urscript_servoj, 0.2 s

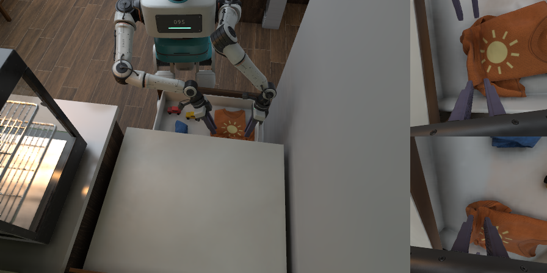R joints 75 5 -97 86 -124 55 5, 486 153 665, 32 42 -85, -95 14 -29, 25. L joints 109 -14 137 98 95 58 -3, 509 318 668, 26 -25 -93, -94 14 -30, 24. Torso joints 196. Base. Camera 1189 69 1829, -49 3 -87, 3 100 1
servoj([1.3025, 0.0812, -1.6866, 1.4989, -2.1703, 0.9557, 0.0893]) # right
rq_move(206) # right
servoj([1.9065, -0.2444, 2.3907, 1.7048, 1.6539, 1.0176, -0.0489]) # left
rq_move(206) # left
set_torso([0.196])
set_base([0.000, 0.000, 0.0000])

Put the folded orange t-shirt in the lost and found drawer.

servoj([1.3411, 0.0829, -1.6574, 1.4986, -2.0335, 1.0375, 0.0410]) # right
rq_move(192) # right
servoj([1.9197, -0.2943, 2.3524, 1.7090, 1.5702, 1.0175, 0.0514]) # left
rq_move(190) # left
set_base([0.000, 0.000, 0.0001])
